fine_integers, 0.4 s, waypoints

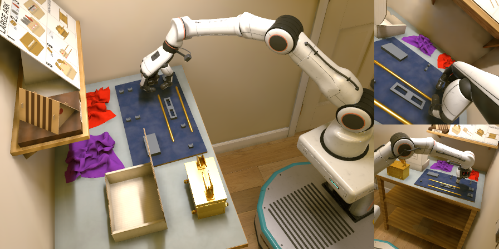R 561 -582 75, 0 2 -100, 99 -15 0, 8, tips 25 45 155, 25 88 157, 9 62 105, -14 57 94, -31 56 85. Camera 885 507 1136, -25 -61 -76, -89 44 -6
56127,-58216,7487,-23740,-20420,-198,783,2455,4550,15464,2505,8775,15664,901,6151,10541,-1427,5725,9395,-3066,5569,8494

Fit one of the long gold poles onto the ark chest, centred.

56006,-59840,2548,-23786,-20518,-33,792,2457,4539,15466,2429,8740,15676,893,6152,10554,-1433,5706,9458,-3033,5582,8499
